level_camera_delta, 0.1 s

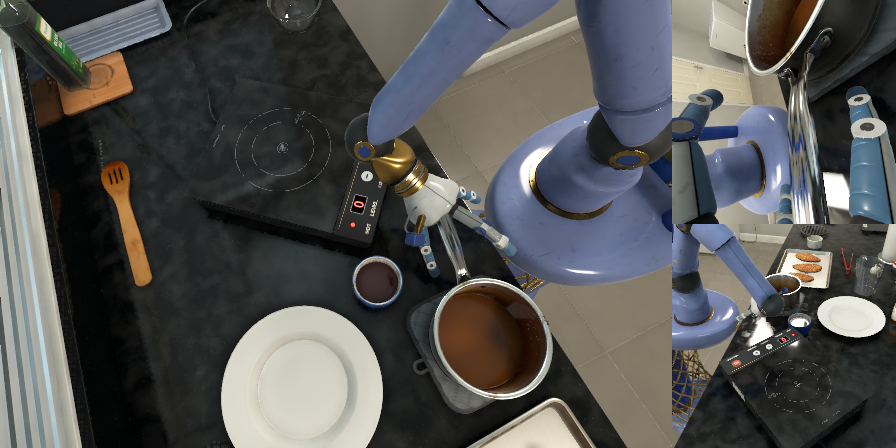R 197 604 195, 69 55 -47, -37 82 43, 142, tips 0 -80 145, 72 41 147, -85 53 136. Camera 1596, -5 93 36, 100 6 0

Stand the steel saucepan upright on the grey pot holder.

R493490505500500500500t500499501i499500500m507495503
